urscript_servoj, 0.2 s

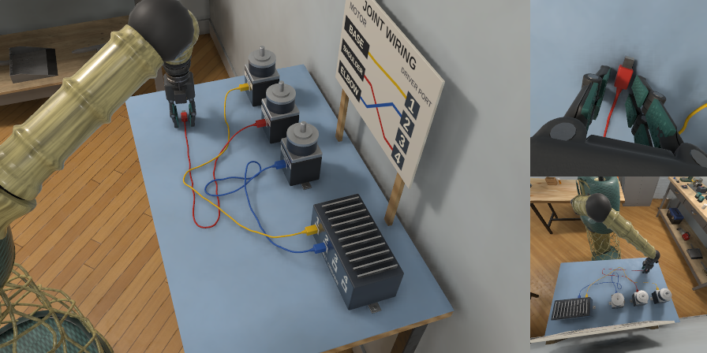R joints 119 4 39 93 -53 -47 3, 750 69 22, 0 0 -100, 84 -55 0, 34. Torso joints 641. Camera 103 -985 1113, 46 49 -74, 74 -67 1
servoj([2.0694, 0.0711, 0.6889, 1.6181, -0.9235, -0.8216, 0.0603])
rq_move(178)
set_torso([0.641])

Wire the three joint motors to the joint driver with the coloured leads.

rq_move(255)
